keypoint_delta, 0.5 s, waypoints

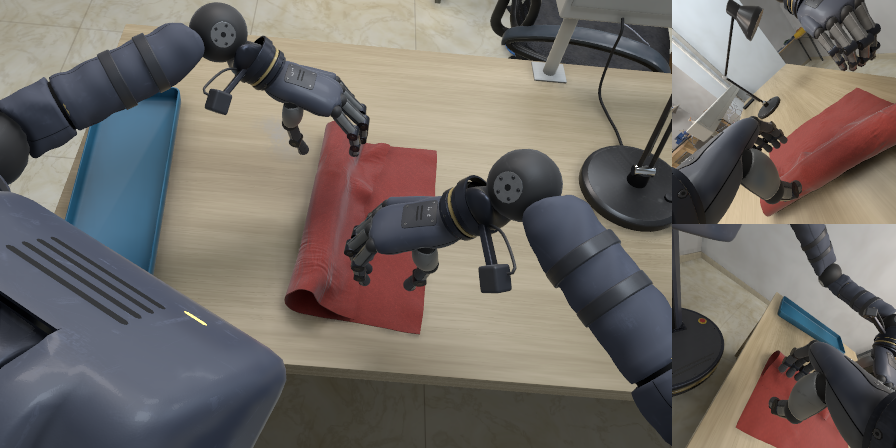R 113 702 435, -3 100 1, -99 -3 17, 40, tips 15 19 124, 21 74 125, 4 74 125, -13 75 122, -28 77 109. L 39 717 661, 27 96 -4, -95 27 16, 60, tips 15 -9 124, 21 -84 125, 4 -84 125, -12 -85 122, -27 -87 109. Camera 821, 6 81 59, 100 -7 0

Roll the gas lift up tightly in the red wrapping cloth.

R500502500495500501504500499t500501500i500500500m500499500r500500500 L429540457551496488532472492t500499500i500500500r500500500l500501500
